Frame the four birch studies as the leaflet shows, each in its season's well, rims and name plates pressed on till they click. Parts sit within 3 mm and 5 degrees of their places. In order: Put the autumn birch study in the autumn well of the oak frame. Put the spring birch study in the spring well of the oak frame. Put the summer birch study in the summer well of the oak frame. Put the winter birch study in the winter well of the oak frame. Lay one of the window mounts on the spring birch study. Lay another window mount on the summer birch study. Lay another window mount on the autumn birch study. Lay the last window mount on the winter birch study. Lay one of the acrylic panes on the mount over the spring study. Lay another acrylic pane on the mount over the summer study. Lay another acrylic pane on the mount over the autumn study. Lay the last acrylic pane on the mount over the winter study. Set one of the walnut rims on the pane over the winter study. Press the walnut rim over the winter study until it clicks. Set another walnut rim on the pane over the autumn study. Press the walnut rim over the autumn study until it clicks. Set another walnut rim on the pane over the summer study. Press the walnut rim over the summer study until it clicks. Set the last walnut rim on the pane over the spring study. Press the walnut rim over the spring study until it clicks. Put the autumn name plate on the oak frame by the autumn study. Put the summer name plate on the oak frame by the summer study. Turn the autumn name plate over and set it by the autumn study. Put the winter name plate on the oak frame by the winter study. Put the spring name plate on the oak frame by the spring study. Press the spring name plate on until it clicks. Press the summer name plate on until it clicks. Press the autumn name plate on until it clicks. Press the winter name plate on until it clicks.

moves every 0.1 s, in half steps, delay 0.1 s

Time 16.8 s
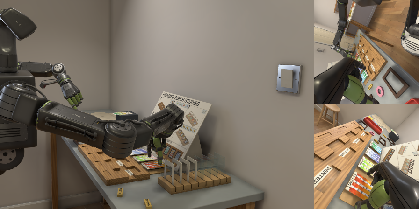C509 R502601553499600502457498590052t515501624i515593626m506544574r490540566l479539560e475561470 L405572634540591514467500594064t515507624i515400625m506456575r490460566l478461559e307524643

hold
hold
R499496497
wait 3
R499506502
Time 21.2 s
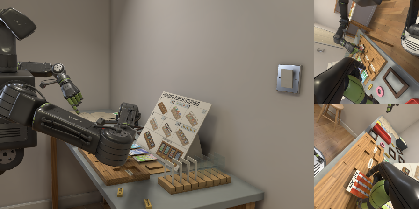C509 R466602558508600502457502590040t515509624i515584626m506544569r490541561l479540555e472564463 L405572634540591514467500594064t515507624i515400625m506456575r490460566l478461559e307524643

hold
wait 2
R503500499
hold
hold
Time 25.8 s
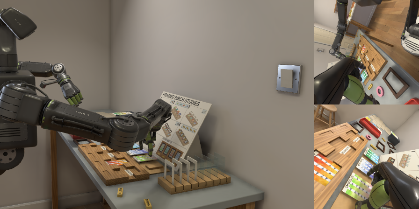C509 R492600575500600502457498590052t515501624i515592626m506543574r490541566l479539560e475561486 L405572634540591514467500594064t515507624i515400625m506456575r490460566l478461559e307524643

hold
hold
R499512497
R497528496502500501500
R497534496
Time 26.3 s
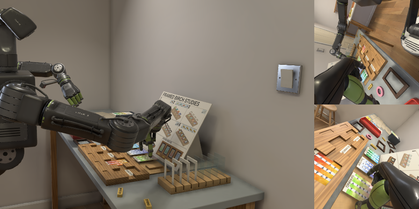C509 R492602575500600502457498590052t515501624i515592626m506543574r490541566l479539560e475561486 L405572634540591514466500594064t515507624i515400625m506456575r490460566l478461559e307524643

R499528497
R499516497
R499504497
hold
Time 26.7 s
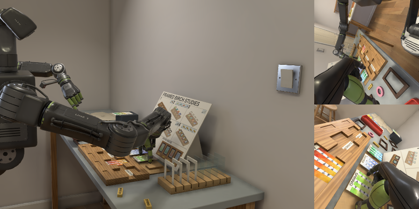C509 R492608575500600503457497590052t515501624i515592626m506543574r490541566l479539560e474565486 L405572634540591514467500594064t515507624i515400625m506456575r490460566l478461559e307524643

Rt500506500i500495500
Rt500502500i500499500
Rt500505500i500496500m500500498r500500498l500501498
Rt500505500i500496500m500500501r500499500l500501500
Rm500500501
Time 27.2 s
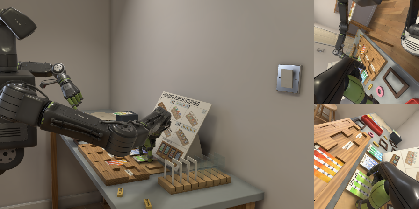C509 R492607575500600503457497590046t515505624i515589626m506544573r490541565l479539559e474565486 L405572634540591514467500594064t515507624i515400625m506456575r490460566l478461559e307524643

Rt500504500i500496500l500500501
Rt500504500i500496500
Rt500502500i500498500
Rt500504500i500497500m500500497r500501498l500500498
Ri500496500r500500497
Rm500500497l500500497
Rt501504500m500500497r500500497
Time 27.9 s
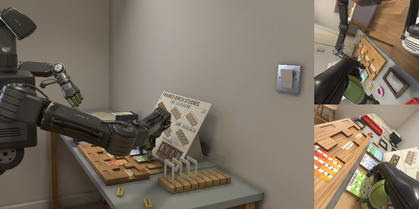C509 R492607575500600503457497590040t515509624i515585625m506544572r490540564l479540558e474565486 L405572634540591514467500594064t515507624i515400625m506456575r490460566l478461559e307524643

Rm500500497l500501498
hold
Rt500504500i501496500r499501499
hold
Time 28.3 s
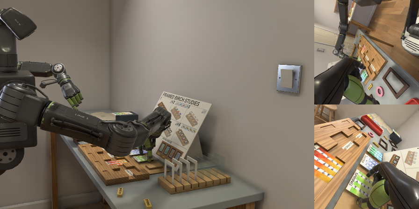C509 R492607575500600503457497590040t515509624i515585625m506544569r490540561l478540556e474565486 L405572634540591514467500594064t515507624i515400625m506456575r490460566l478461559e307524643

hold
hold
R496482498
R496468500
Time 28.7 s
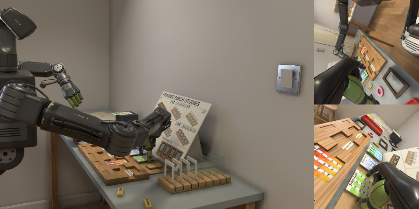C509 R492607575500600503457497590040t515509624i515585625m506544569r490541561l478541556e474565486 L405572634540591514467500594064t515507624i515400625m506456575r490460566l478461559e307524643

R482464509
R464468521501500498500
R441478537500500496500
R424490549e500494529
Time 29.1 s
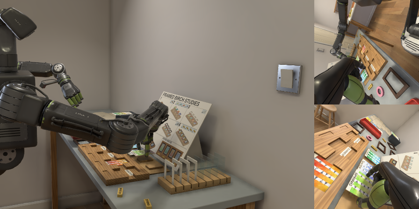C509 R488601578500600503457497590040t515509624i515585625m506544569r490541561l478541556e475563486 L405572634540591514467500594064t515507624i515400625m506456575r490460566l478461559e307524643

R416496553500500496500
R413496554500500496500
R415494555500500496500
R414494557500500496500
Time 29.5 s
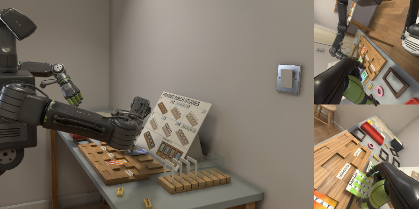C509 R470600589504600502457500590040t515509624i515585625m506544569r490541561l478541556e474562494 L405572635540591514466500594064t515507624i515400625m506456575r490460566l478461559e307524643

R415494555500500496500
R419496551500500496500
R430500542502500496500
R441506532502500496500e485494542
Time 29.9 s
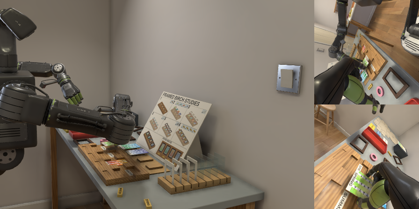C509 R452599602507600501457502590040t515509624i515585625m506544569r490541561l478541556e471561507 L405572635540591514466500594064t515507624i515400625m506456575r490460566l478461559e307524643

R458514520
R473516510
R486512502
hold
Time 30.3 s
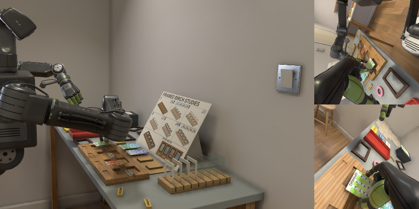C509 R442602607509600502457502590040t515509624i515585625m506544569r490541561l478541556e468562513 L405572634540591514467500594064t515507624i515400625m506456575r490460566l478461559e307524643

hold
hold
R495502497499502502500
R491506500
R488506501
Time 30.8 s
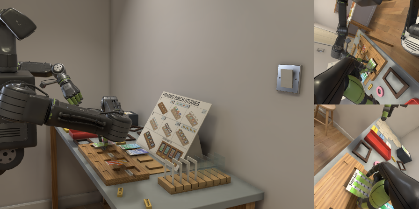C509 R441603608508600502457502590040t515509624i515585625m506544569r490541561l478541556e468562513 L405572634540591514467500594064t515507624i515400625m506456575r490460566l478461559e307524643

R491504500
R494502499502500501500
R496502498
R499504497504500497500
